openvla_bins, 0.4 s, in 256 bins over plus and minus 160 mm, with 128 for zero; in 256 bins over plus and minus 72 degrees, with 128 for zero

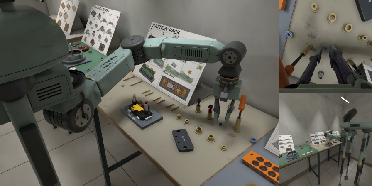R 308 85 845, 5 85 52, -89 -19 40, 24. Base. Camera 572, -5 -85 -52

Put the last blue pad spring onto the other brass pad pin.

129 143 136 128 128 128 50 128 128 128
